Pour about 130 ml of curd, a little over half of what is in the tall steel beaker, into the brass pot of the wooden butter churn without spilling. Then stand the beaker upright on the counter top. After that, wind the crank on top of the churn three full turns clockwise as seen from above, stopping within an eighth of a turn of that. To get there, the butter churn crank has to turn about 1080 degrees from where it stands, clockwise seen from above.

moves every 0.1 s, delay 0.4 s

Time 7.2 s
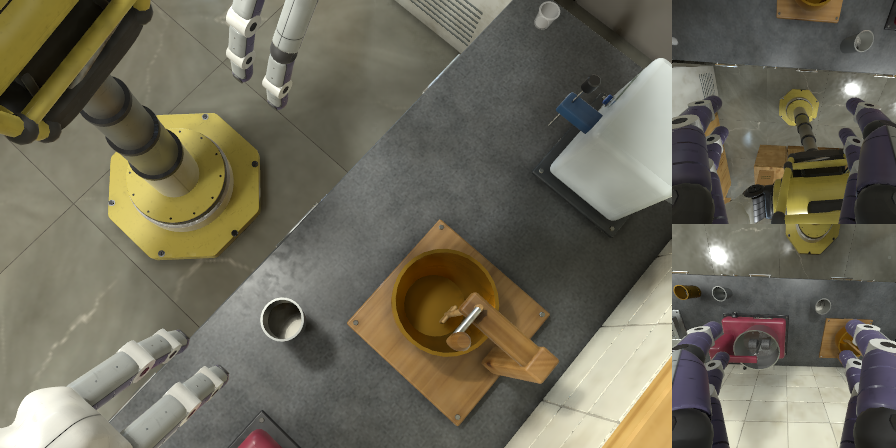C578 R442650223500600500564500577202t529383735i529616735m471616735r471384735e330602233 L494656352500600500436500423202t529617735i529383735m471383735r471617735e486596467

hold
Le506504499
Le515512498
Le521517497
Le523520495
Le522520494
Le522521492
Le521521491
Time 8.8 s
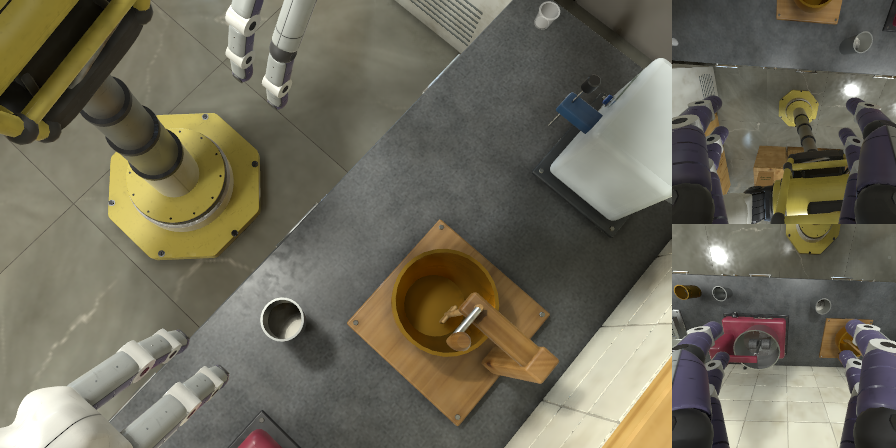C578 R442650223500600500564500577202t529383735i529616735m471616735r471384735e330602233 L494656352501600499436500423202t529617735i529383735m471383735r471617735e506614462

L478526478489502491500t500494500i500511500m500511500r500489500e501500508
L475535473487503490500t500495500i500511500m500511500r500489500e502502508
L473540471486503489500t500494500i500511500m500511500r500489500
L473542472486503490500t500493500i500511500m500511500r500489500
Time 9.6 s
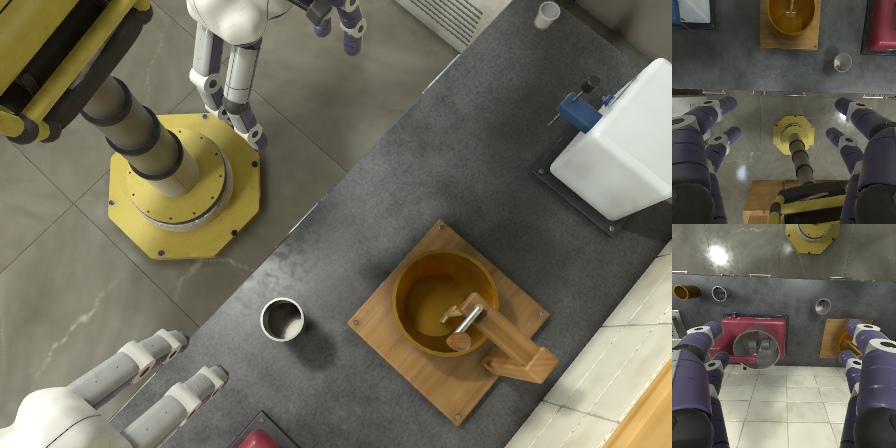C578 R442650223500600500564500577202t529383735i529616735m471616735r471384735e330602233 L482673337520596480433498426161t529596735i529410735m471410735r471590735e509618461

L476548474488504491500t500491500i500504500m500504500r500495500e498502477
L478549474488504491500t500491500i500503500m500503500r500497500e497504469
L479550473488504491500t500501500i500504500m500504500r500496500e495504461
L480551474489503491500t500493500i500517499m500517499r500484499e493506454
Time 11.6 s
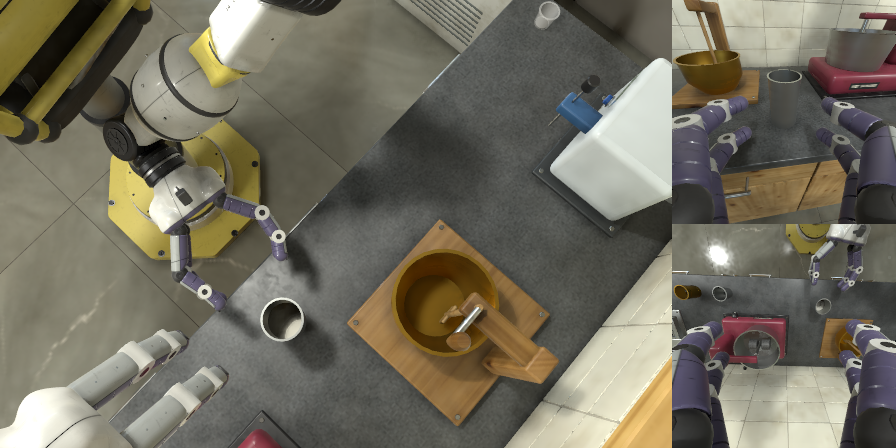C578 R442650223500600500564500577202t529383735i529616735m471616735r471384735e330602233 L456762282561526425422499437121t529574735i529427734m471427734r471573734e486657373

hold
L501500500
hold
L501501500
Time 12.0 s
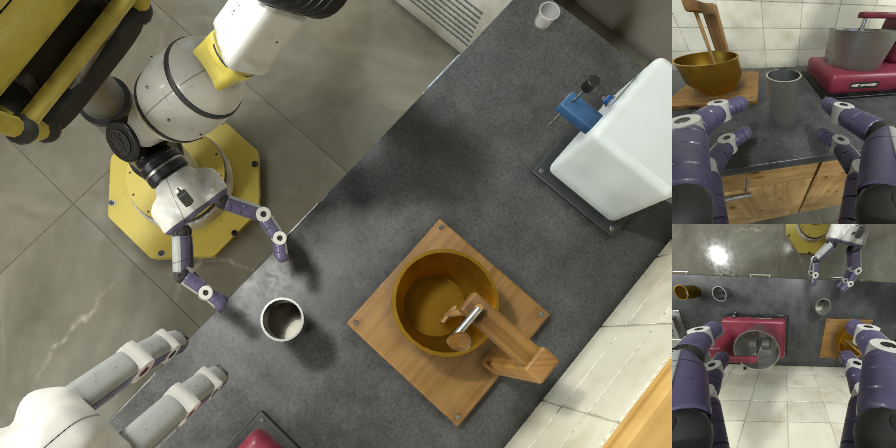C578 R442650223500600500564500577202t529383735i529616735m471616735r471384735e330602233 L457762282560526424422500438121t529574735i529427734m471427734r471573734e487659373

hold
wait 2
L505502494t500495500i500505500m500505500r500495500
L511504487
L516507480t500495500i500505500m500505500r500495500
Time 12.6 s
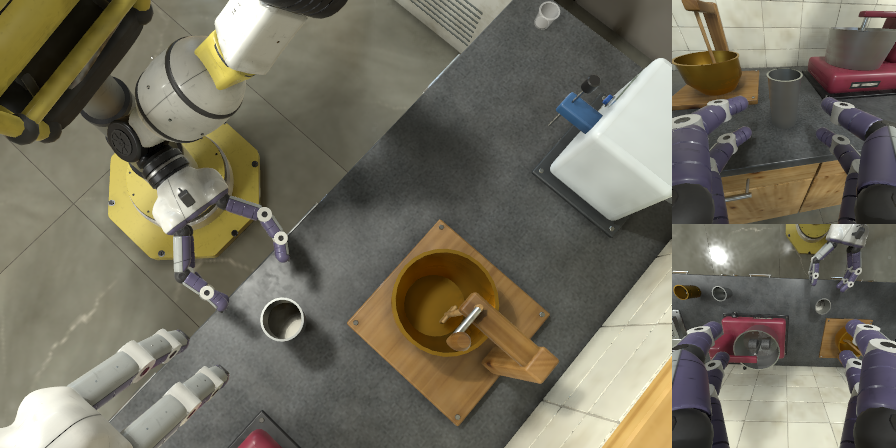C578 R442650223500600500564500577202t529383735i529616735m471616735r471384735e330602233 L457762282560526425422500438121t529574735i529427734m471427734r471573734e487659373

L517508478t500495500i500505500m500505500r500495500
L519509476t500495500i500505500m500505500r500495500
L520509476t500495500i500505500m500505500r500495500
L521509475t500495500i500505500m500505500r500495500e503504501
L519508476t500495500i500505500m500505500r500495500e502503501
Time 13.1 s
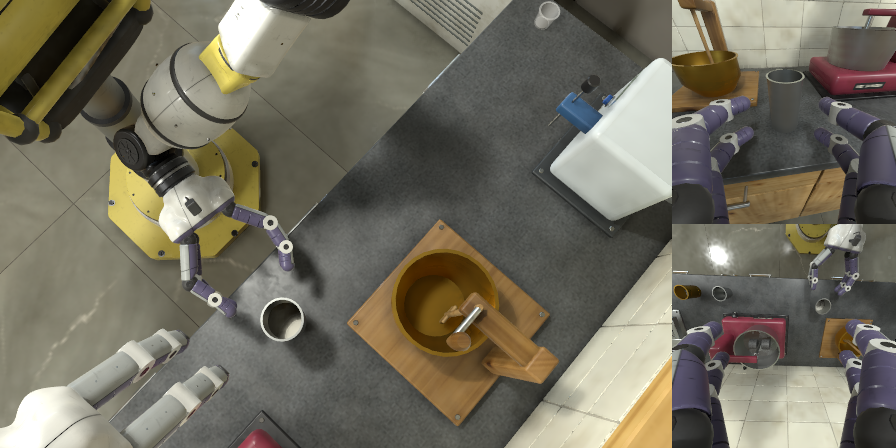C578 R442650223500600500564500577202t529383735i529616735m471616735r471384735e330602233 L461764277561526425422500437111t529569735i529432734m471432734r471569734e488660374

L515507481500501501500t500495500i500505500m500505500r500495500
L511506487t500495500i500505500m500505500r500495500
L507503493t500495500i500505500m500505500r500495500
Lt500495500i500505500m500505500r500495500
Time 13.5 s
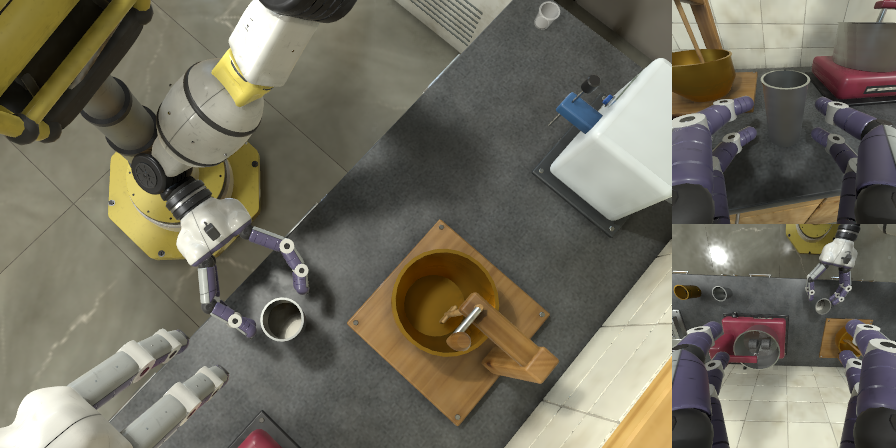C578 R442650223500600500564500577202t529383735i529616735m471616735r471384735e330602233 L469768267561526425423501437099t529562735i529437734m471437734r471563734e489663373

L499500500t500495500i500505500m500505500r500495500
Lt500495500i500505500m500505500r500495500
Lt500495500i500505500m500505500r500495500
Lt500494500i500505500m500505500r500495500
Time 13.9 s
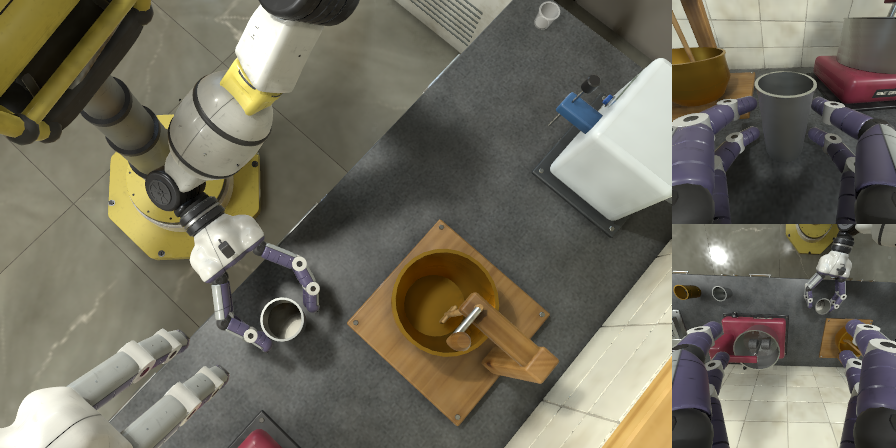C578 R442650223500600500564500577202t529383735i529616735m471616735r471384735e330602233 L474770260561526425422500437087t529556735i529443734m471443734r471557734e490665373

Lt500494500i500505500m500505500r500495500
Lt500499500i500505500m500505500r500495500
Li500505500m500501500r500501500
Li500505500r500501500
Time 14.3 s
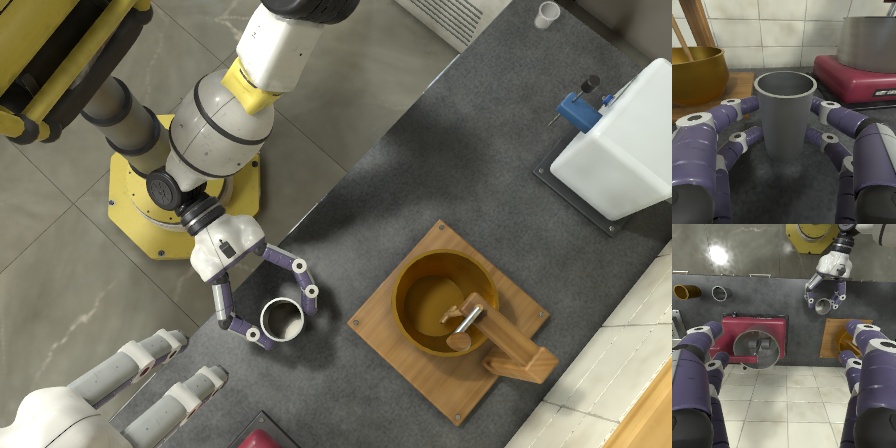C578 R442650223500600500564500577202t529383735i529616735m471616735r471384735e330602233 L474770260560526425422500437075t529550735i529449735m471449735r471551734e490665374

Lt500489497i500511497m500513497r500487497
Lt500479494i500523493m500526493r500472493
Lt500473492i500534489m500536489r500462489
Li500534489m500536489
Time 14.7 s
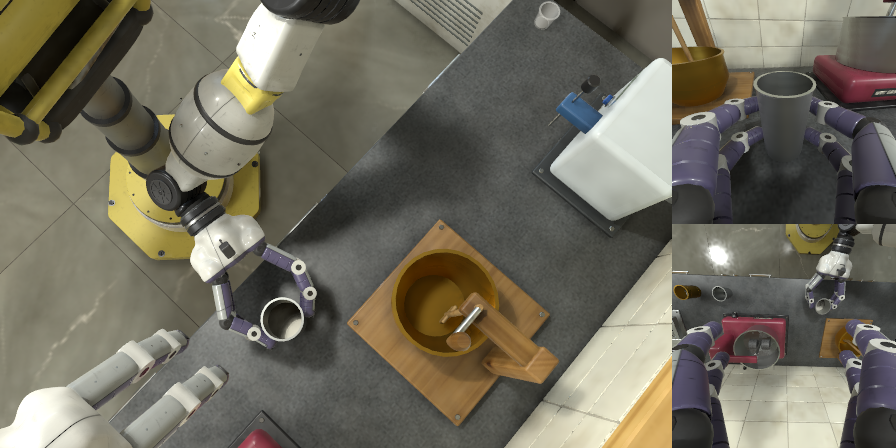C578 R442650223500600500564500577202t529383735i529616735m471616735r471384735e330602233 L474770260560526425422500437067t529547735i529454735m471452735r471548735e490665374

hold
hold
hold
L499500501
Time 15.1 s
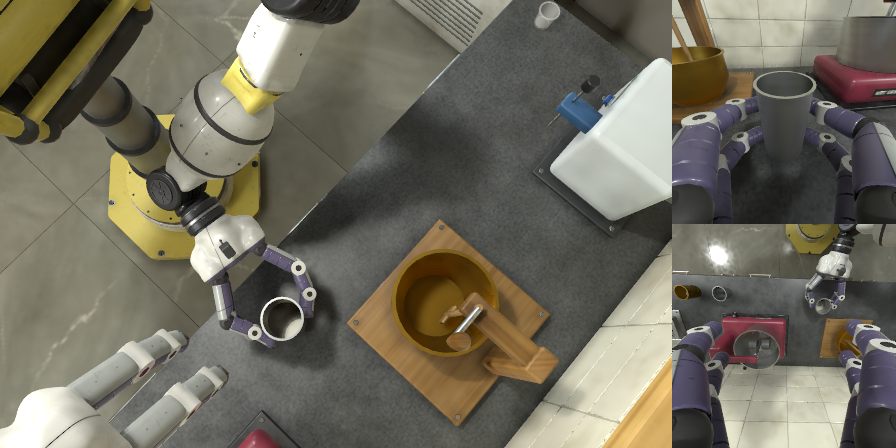C578 R442650223500600500564500577202t529383735i529616735m471616735r471384735e330602233 L474770260560526425422500437062t529544734i529456734m471453734r471547734e490665374

hold
hold
hold
L500493500
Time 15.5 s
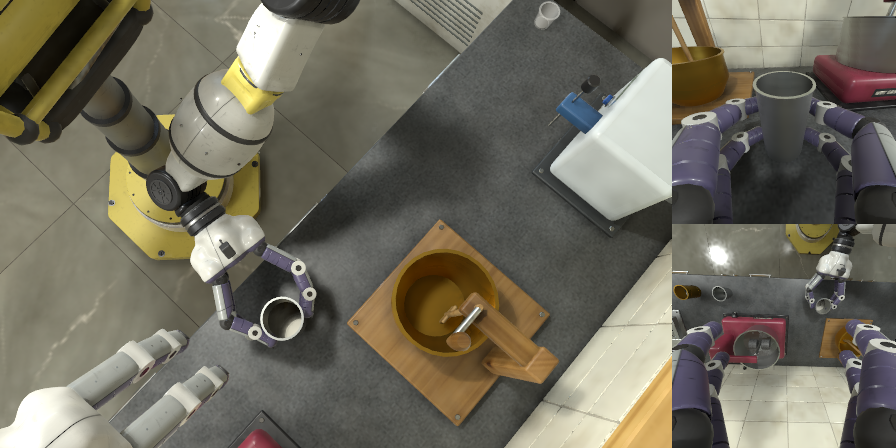C578 R442650223500600500564500577202t529383735i529616735m471616735r471384735e330602233 L474770260560526425422500437061t530543734i529456734m471453734r471546734e490665374

L500485500
L502475501
L504469503501500501500e505474515
L511462509502501504500e512465528
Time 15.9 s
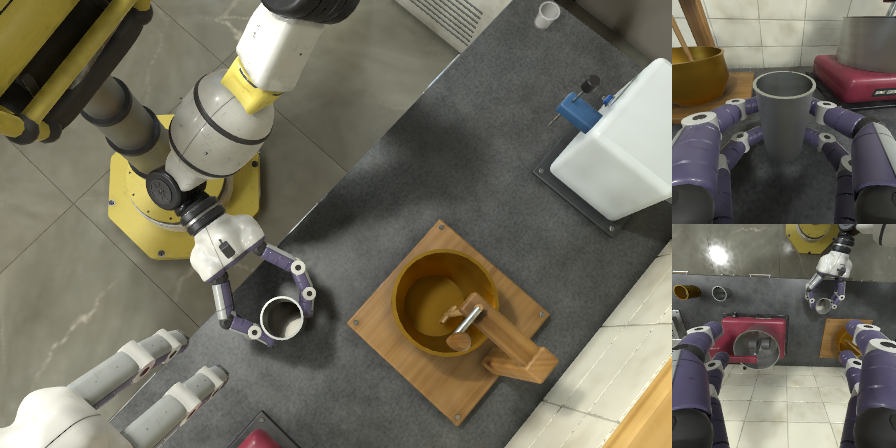C578 R442650223500600500564500577202t529383735i529616735m471616735r471384735e330602233 L474770260560526425422500437061t530543734i529456734m471453734r471546734e490665374

L518461516503501507500e522459543
L528466523504502511500e533463559
L536473529505503513500e538466572
L540478532506504515500e537470580
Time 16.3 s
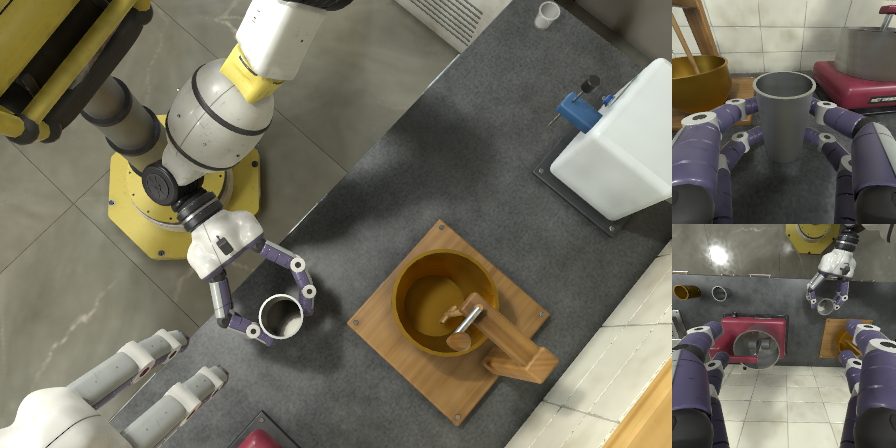C578 R442650223500600500564500577202t529383735i529616735m471616735r471384735e330602233 L474762261560527425422500438061t529543734i529456734m471453734r471546734e491658377

L540481533507504516500e532473583
L539483529507503517500e524476577
L536486524508503517500e514478567
L533488517508502517500e505478553
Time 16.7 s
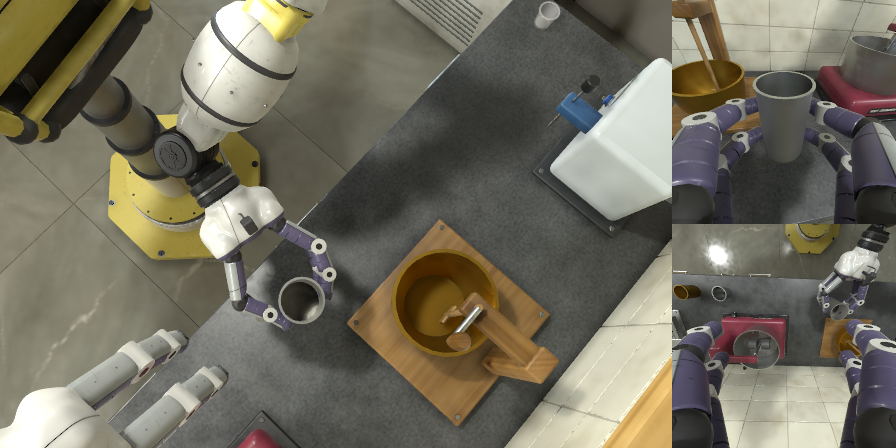C578 R442650223500600500564500577202t529383735i529616735m471616735r471384735e330602233 L482750268556537426421494438061t529543734i529456734m471453734r471546734e502643399

L528490513507502516500e497478539
L526491508507501515500e496483527
L525492505507500514500e500493520
L523494502507500514500e507506515
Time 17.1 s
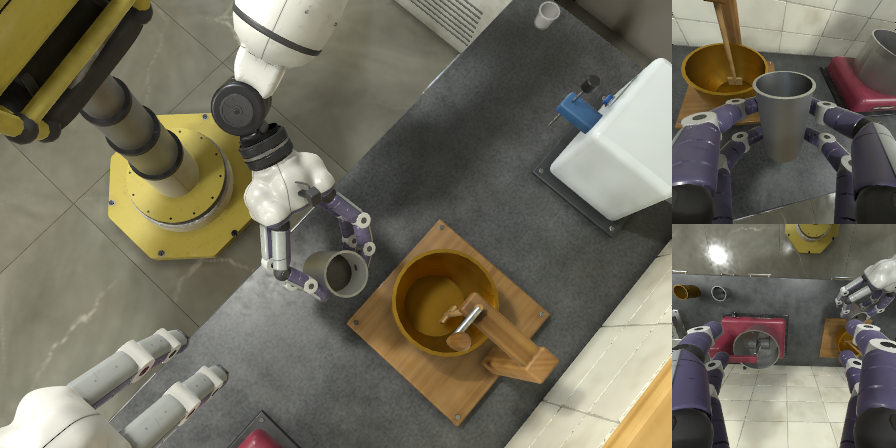C578 R442650223500600500564500577202t529383735i529616735m471616735r471384735e329602233 L499744282540558429421482441061t529543734i529456734m471453734r471546734e513633430

L522496500506500514500e516521513
L520497499506500513500e520530509
L519499498506500513500e520532504
L516499496505500511500e516529499
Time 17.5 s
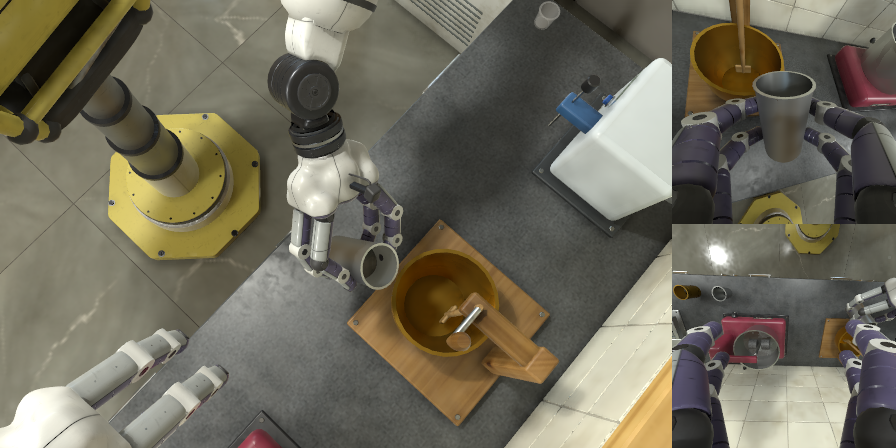C578 R442650223500600500564500577202t529383735i529616735m471616735r471384735e330602233 L508742286525571434425472441061t530543734i529456734m471453734r471546734e512626443

L515499496504500510500e513526497
L510501497503500508500e509520496
L508500498502500506500
L504500499
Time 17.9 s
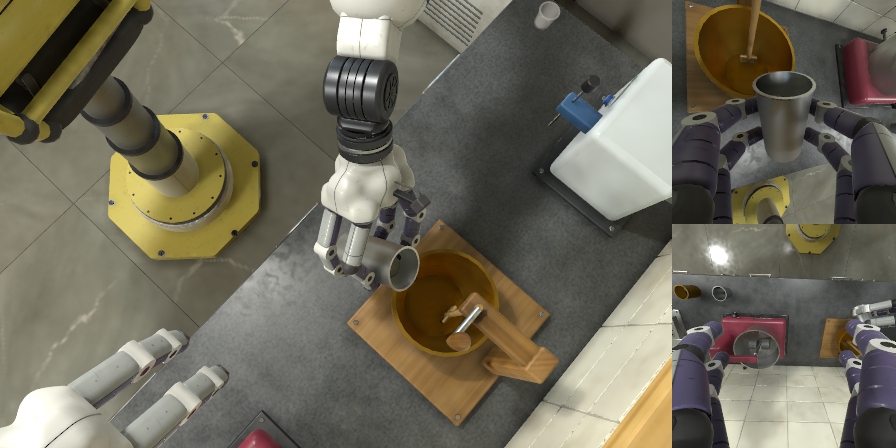C578 R442650223500600500564500577202t529383735i529616735m471616735r471384735e330602233 L516741286510581442431464438061t530543734i529456734m471453734r471546734e520637447

hold
hold
hold
hold
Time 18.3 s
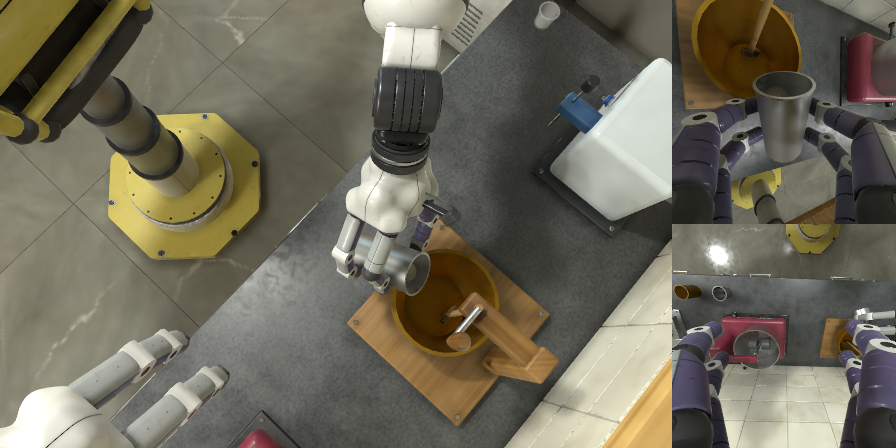C578 R442650223500600500564500577202t529383735i529616735m471616735r471384735e330602233 L521741285498585447436458436061t530543734i529456734m471453734r471546734e524646445

hold
hold
hold
hold
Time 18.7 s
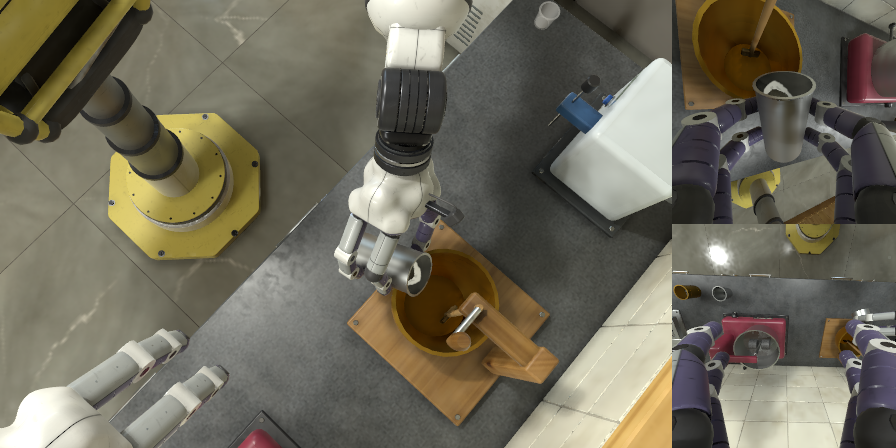C578 R442650223500600500564500577202t529383735i529616735m471616735r471384735e330602233 L521741285497585447436458436061t530543734i529456734m471453734r471546734e524646445

hold
hold
hold
hold
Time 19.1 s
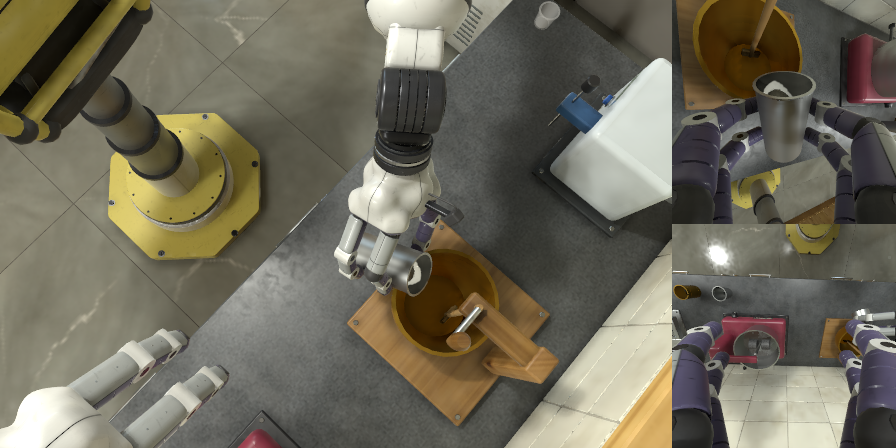C578 R442650223500600500564500577202t529383735i529616735m471616735r471384735e330602233 L521741285497585447436458436061t530543734i529456734m471453734r471546734e524646445

hold
hold
L500499499501500502500
L501498499502500504500
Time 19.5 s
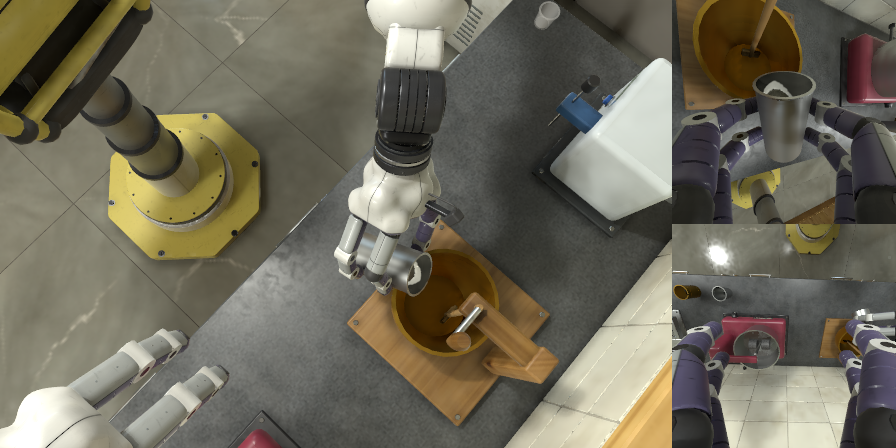C578 R442650223500600500564500577202t529383735i529616735m471616735r471384735e330602233 L521741285497585447436458436061t530543734i529456734m471453734r471546734e524646445

L502498498503500506500
L503499498504500507500
L502499498504500508500
L502498498504500508500
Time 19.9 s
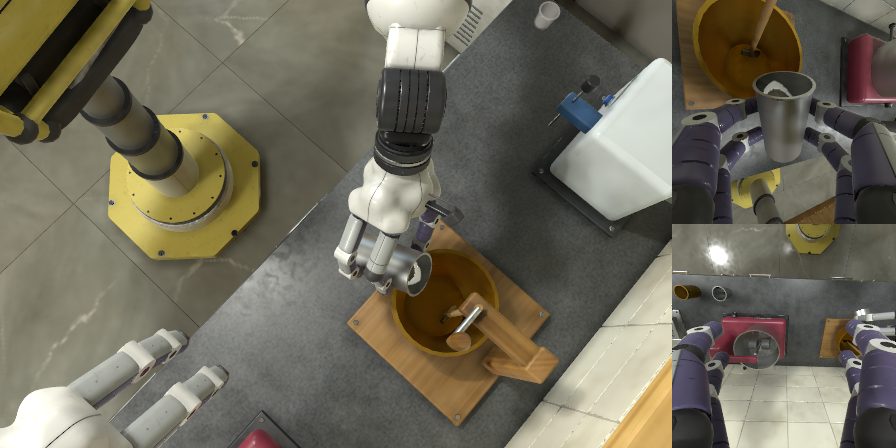C578 R442650223500600500564500577202t529383735i529616735m471616735r471384735e330602233 L521741285497585447436458436061t530543734i529456734m471453734r471546734e524647445

L502498498504500507500
L502498498503500506500
L502498498502500505500
L502498499502500504500
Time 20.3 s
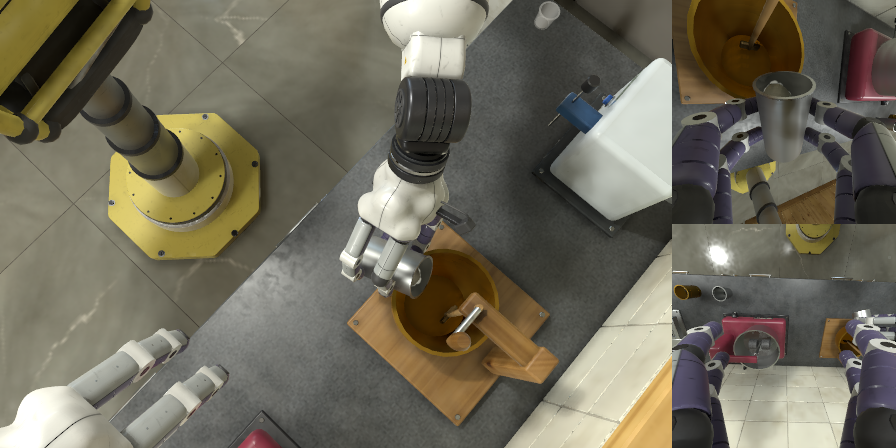C578 R442650223500600500564500577202t529383735i529616735m471616735r471384735e330602233 L522741284489587452440456434061t530543734i529456734m471453734r471546734e526652441

L501497499502500504500
L501498499502499504500
L501498499502499504500
L502498500502500504500
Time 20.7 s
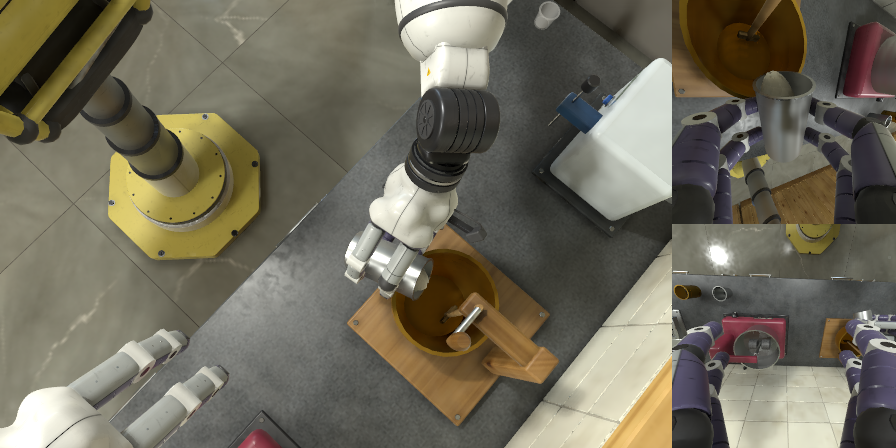C578 R442650223500600500564500577202t529383735i529616735m471616735r471384735e330602233 L522740284480588456444453431061t530543734i529456734m471453734r471546734e526656437

L501497499502500503500
L501498499502500503500
L501498499502500503500
L502499500502500504500
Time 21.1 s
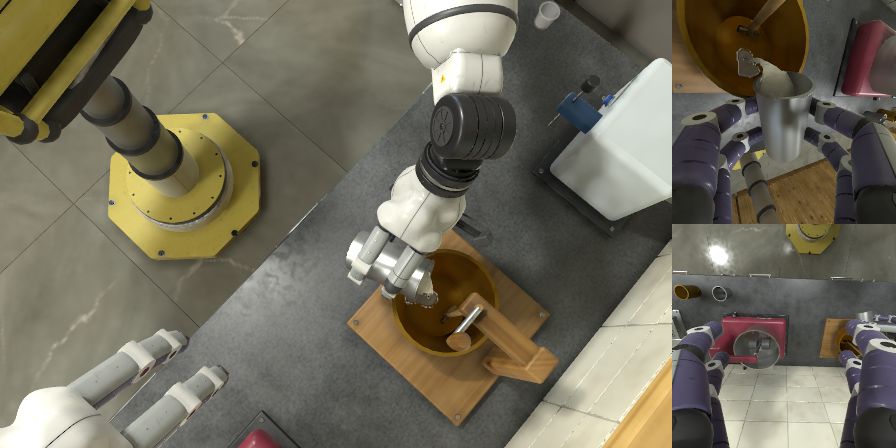C578 R442650223500600500564500577202t529383735i529616735m471616735r471384735e330602233 L522740284474588459448452429061t530543734i529456734m471453734r471546734e526658435

L502498500502500504500
L501498500502500504500
L501497499502500503500
L500498499502500502500
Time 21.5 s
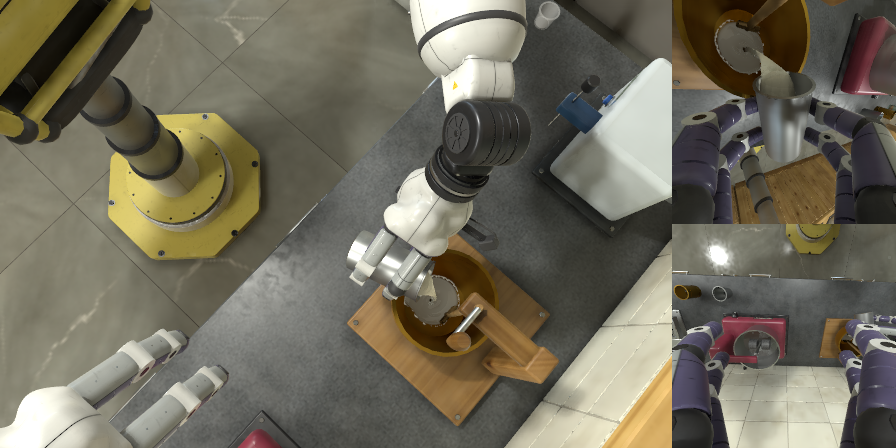C578 R442650223500600500564500577202t529383735i529616735m471616735r471384735e330602233 L522739284470587462450451428061t530543734i529456734m471453734r471546734e526660432

L501499499501500501500
hold
hold
hold
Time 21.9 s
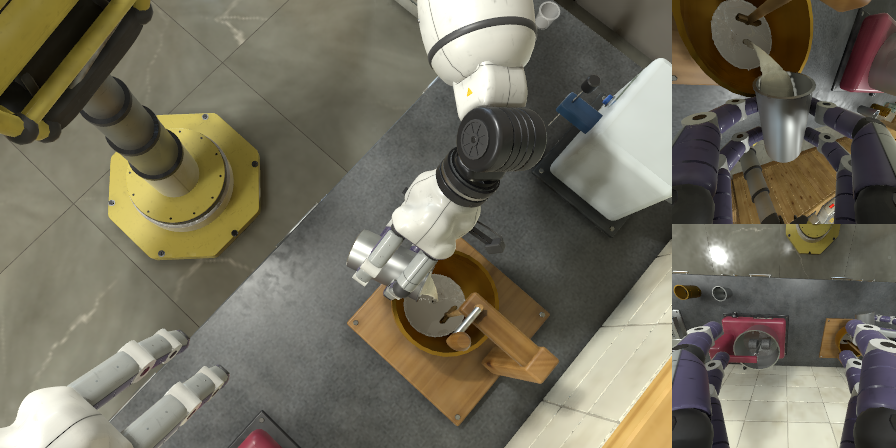C578 R442650223500600500564500577202t529383735i529616735m471616735r471384735e330602233 L523739284465586464453450427061t530543734i529456734m471453734r471546734e526663429

hold
hold
hold
hold
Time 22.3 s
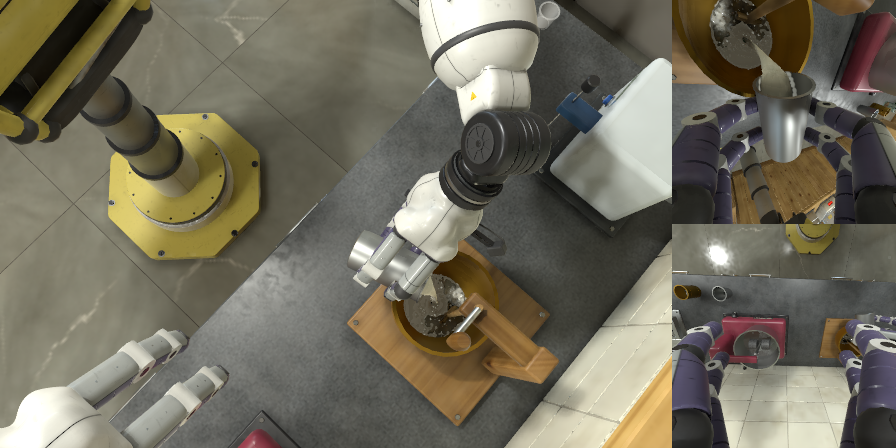C578 R442650223500600500564500577202t529383735i529616735m471616735r471384735e330602233 L523738283464586465454451426061t530543734i529456734m471453734r471546734e525663427

hold
hold
hold
hold
